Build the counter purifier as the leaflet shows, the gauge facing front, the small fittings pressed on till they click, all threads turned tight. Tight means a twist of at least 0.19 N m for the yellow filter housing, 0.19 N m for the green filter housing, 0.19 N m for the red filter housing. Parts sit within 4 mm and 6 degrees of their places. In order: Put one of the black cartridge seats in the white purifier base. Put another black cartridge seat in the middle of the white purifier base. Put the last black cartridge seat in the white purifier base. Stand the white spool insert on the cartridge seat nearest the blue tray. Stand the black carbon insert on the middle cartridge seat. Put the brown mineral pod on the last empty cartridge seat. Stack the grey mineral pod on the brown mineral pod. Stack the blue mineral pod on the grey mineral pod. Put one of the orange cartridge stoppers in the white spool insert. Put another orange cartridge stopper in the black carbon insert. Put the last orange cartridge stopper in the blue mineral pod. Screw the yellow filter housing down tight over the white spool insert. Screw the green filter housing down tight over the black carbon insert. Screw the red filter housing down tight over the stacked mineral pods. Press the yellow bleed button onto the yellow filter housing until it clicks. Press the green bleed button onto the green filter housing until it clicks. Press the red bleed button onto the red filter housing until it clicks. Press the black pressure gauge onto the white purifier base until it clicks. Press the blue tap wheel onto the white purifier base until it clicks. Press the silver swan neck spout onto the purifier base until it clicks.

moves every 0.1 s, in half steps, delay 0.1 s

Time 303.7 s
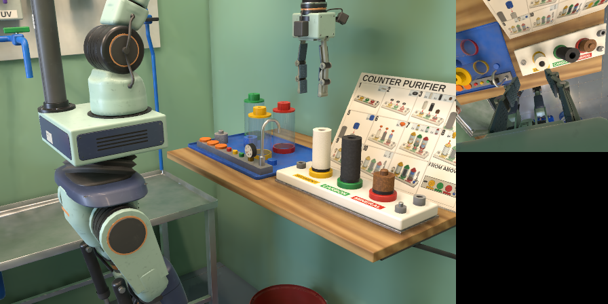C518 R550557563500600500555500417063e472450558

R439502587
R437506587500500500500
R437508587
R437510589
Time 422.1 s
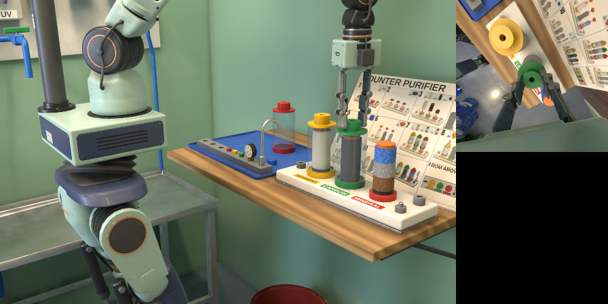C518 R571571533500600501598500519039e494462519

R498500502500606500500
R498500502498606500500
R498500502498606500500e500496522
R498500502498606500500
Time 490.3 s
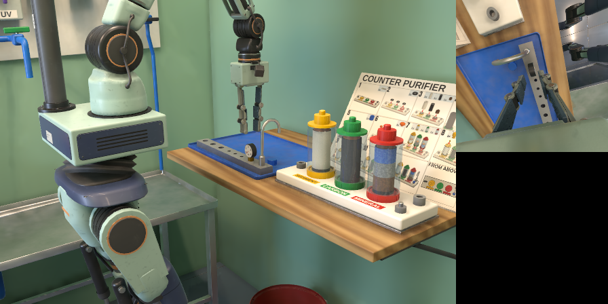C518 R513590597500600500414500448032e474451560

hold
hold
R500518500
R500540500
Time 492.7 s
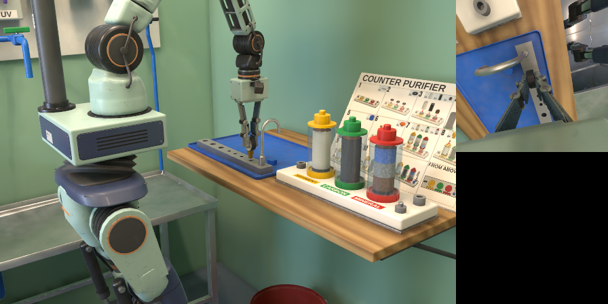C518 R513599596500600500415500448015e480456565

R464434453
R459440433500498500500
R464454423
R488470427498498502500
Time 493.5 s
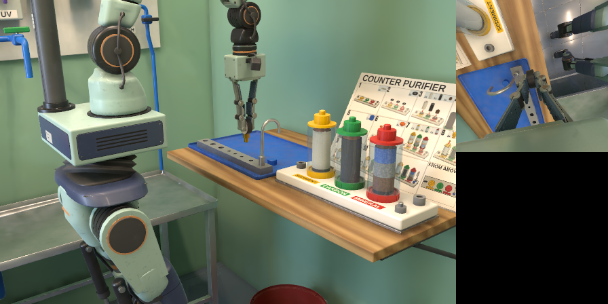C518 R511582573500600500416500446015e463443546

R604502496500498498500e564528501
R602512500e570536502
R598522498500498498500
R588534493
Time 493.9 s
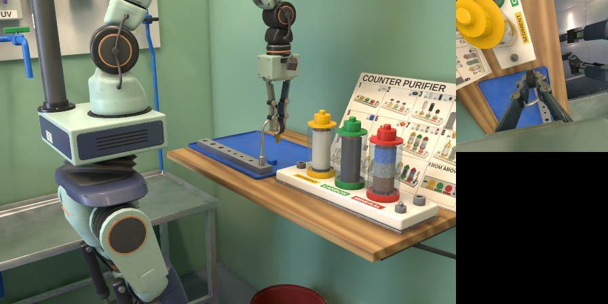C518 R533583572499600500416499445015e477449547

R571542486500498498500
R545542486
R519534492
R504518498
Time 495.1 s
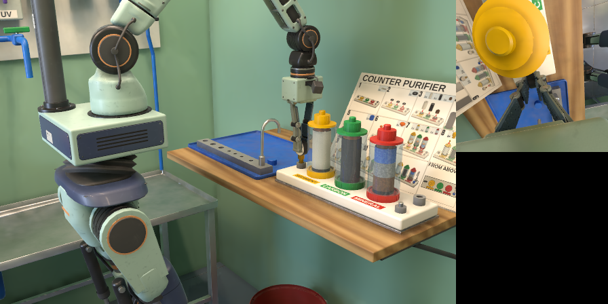C518 R547598569500600500417500444015e493461549

R500526500
R500526500
R500534500
R498536500
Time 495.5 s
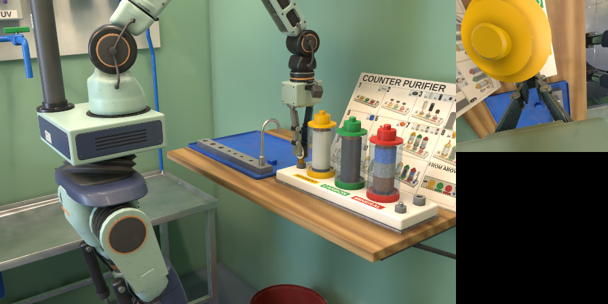C518 R547600569501600500417501444015e495463549

R498530502
R498514502500500502500
R498498502
R498494502
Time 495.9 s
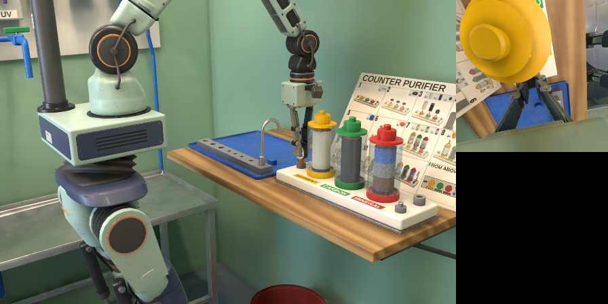C518 R547600569501600500417501444015e494463549

hold
hold
R500496502
R500498502500500502512
hold
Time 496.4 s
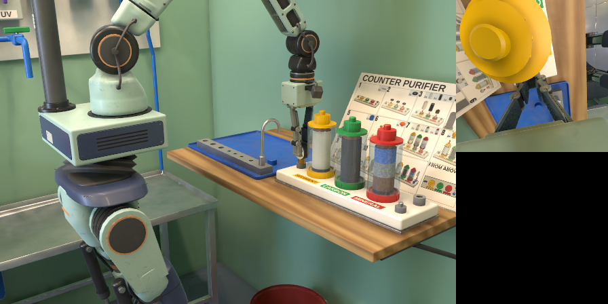C518 R547600569501600500417501444015e494462549

R498500500
hold
R500498498
R500484500
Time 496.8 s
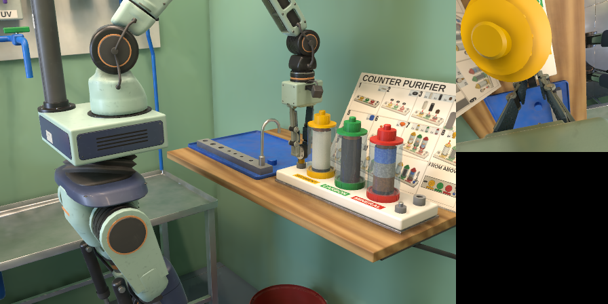C518 R547600569500600500417500444027e494462549

R500464502500498500500
R498436506500490500500
R495414510500476500500
R488408523500450500500
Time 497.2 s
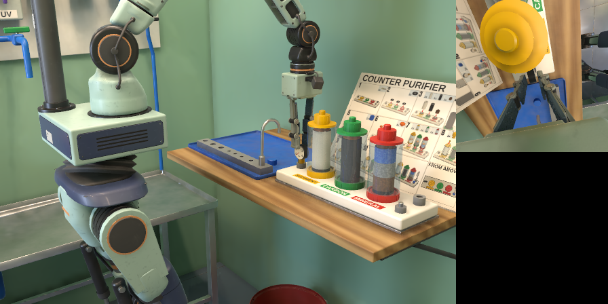C518 R546592570500600500419500442027e490459548

R483414535500426502517
R479432544500412502500e470478480
R478452546500408502500e481486483
R476468548500404502500e489492491
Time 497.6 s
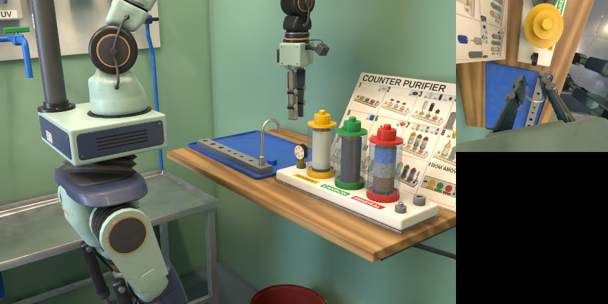C518 R543574577500600500456500410036e481451544

R476480548500404500500e496498496
R476492548500404500500
R476500546500404502500
R478508546500406502500
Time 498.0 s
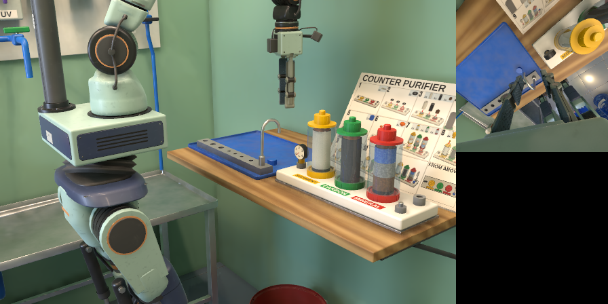C518 R538569587501600500526499404044e479450543

R478520548502404502500
R476538546502404502500
R475560544502408500500
R481584536500428500500
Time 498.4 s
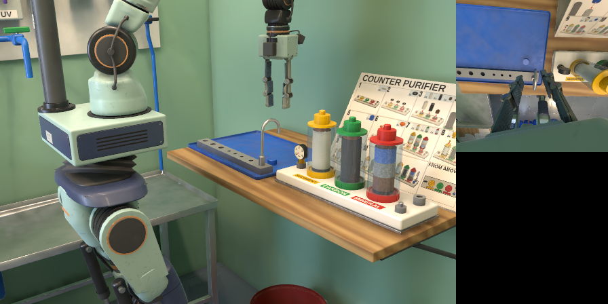C518 R533573597500600500583500444044e484453544

R488600523500452500500e558550519
R495604512502476500500
R498594502502494500500
R498572500
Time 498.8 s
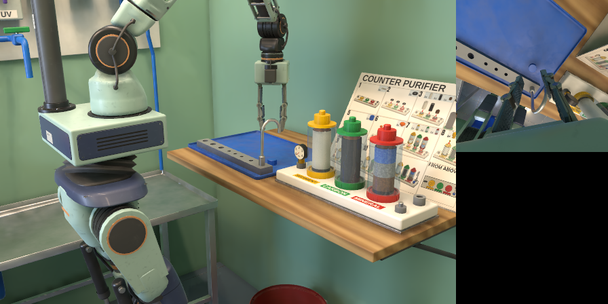C518 R530593602500600500598500480044e495463549

R500548500
R500520500
R500504498
hold
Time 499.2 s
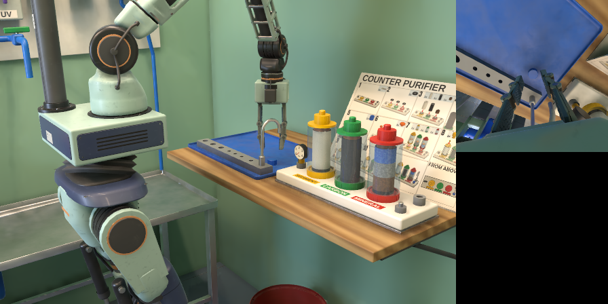C518 R530604603500600500598500480044e500469552

hold
R502512500
R502526500
R502536498
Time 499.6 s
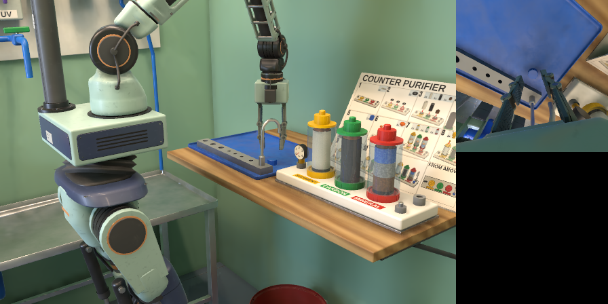C518 R530605602500600500598500480044e500469553

R500538498
R500532500
R500524500
hold
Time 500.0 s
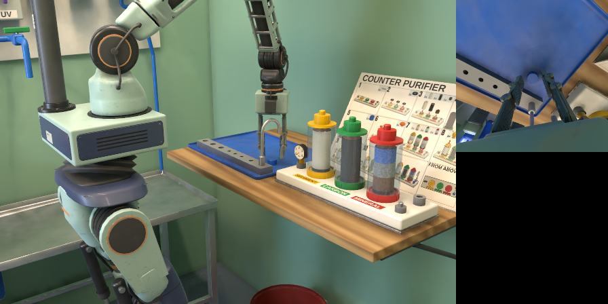C518 R530613602500600500598500480044e503474555

R500502500
hold
R500500500500500500460
R500500500500500500460
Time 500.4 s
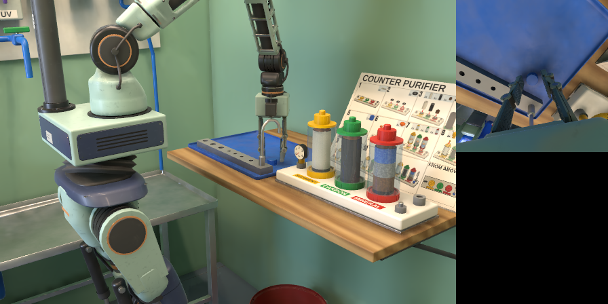C518 R530614602500600500598500479044e503475556

R498500500500500500460
hold
R500500500
hold
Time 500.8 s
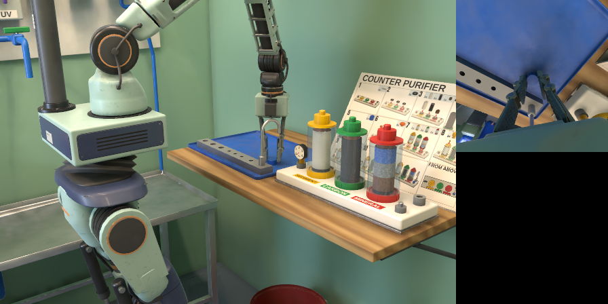C518 R530614602500600500598500479026e503475556

hold
hold
R500482500
R500458500
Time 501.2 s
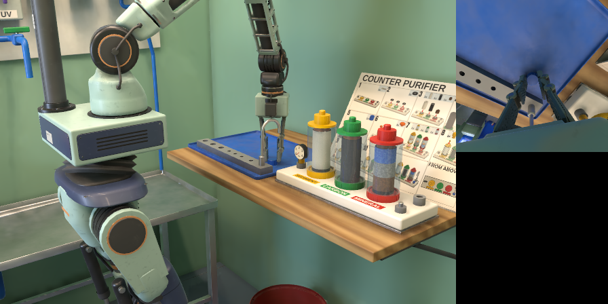C518 R530614602500600500598500479026e503475556

R500428500
R500410500
R502396500
R504390498
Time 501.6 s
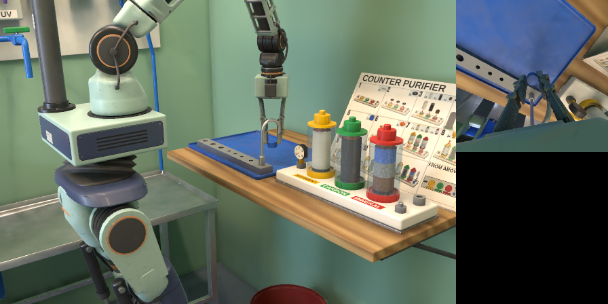C518 R530597602500600500598500480026e498466551

R505392490e459456461
R511394481
R521402462
R528414444
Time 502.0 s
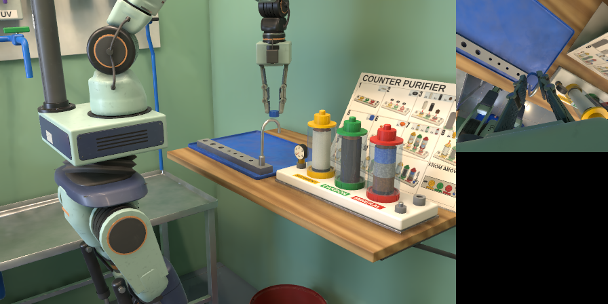C518 R532574599501600500598499480026e487456543

R534430427500498502500
R539444415
R543458406
R542468400
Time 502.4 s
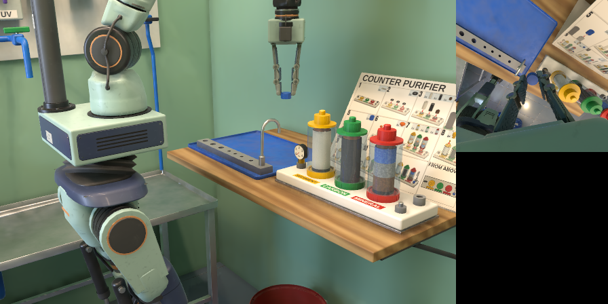C518 R539559583500600500598500481026e480450534

R540476400498498500500
R540480398e493500460
R540486396e499502458
R542490396500500500500
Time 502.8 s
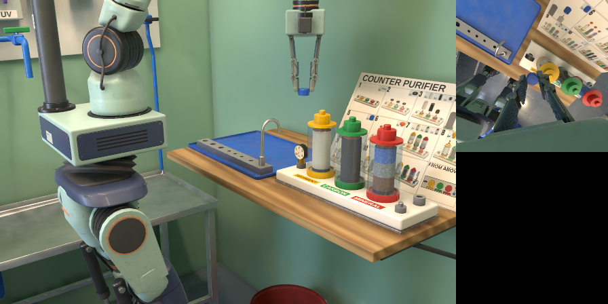C518 R548554561500600500598500482026e477449526

R544492396500498500500
R544496398
R544500400
R546502400
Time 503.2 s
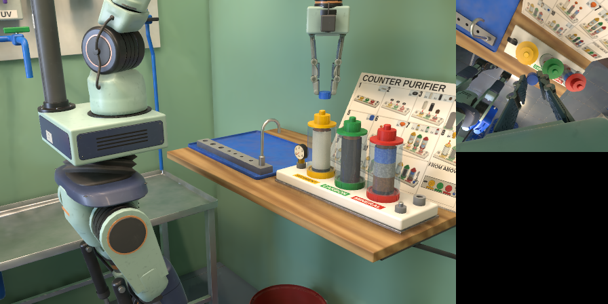C518 R557553538499600500598501482026e478451518

R550506404498498498500
R553510405
R557516407
R559522409500498500500e545554458
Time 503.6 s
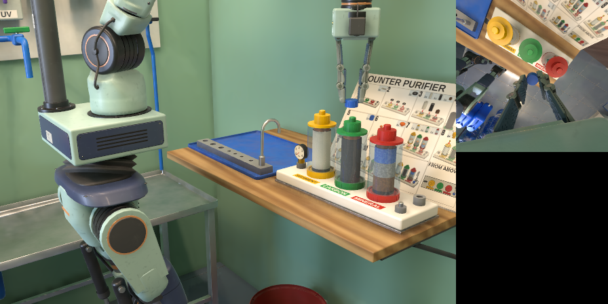C518 R568554518500600500599500483026e484457510

R563532415e551564460
R564542421e554568468
R559558435e550570476
R552576448
